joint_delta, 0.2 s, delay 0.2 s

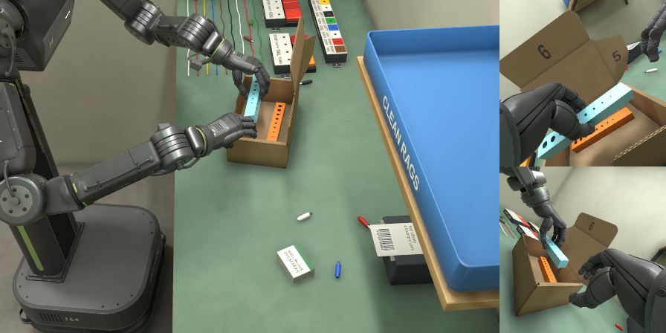R joints 16 42 -19 106 78 -40 -25, 542 -162 991, 32 45 -83, 64 54 54, 35, tips 12 16 105, 18 63 105, 3 63 105, -11 63 103, -23 65 92. L joints 31 13 -44 105 0 -69 47, 569 -2 980, 32 -21 -92, -94 8 -34, 20, tips 12 -20 105, 18 -53 105, 4 -53 105, -11 -52 102, -24 -52 92. Torso joints 788. Base. Camera 652 -1052 1835, -6 69 -72, 100 9 0

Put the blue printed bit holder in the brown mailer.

R499499500499502502496501t500500500i500501500r500500500 L512497493429573502474485t499483495i500509497m500504499r500502500l501500500 B500500500
